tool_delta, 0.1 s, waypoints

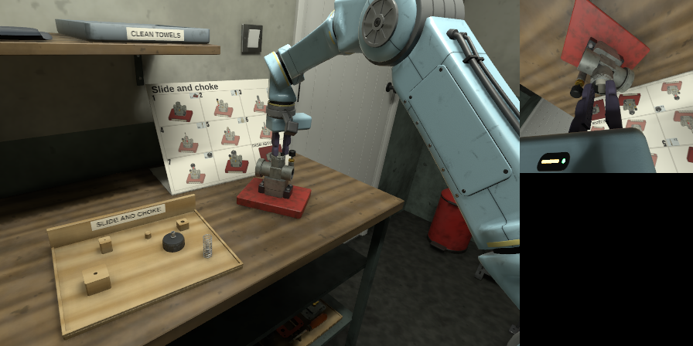R 59 273 734, 0 100 1, -91 0 -41, 17. Base. Camera 420, 2 42 91, 100 -6 0

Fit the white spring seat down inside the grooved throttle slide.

R501503498500500501500 B500500500
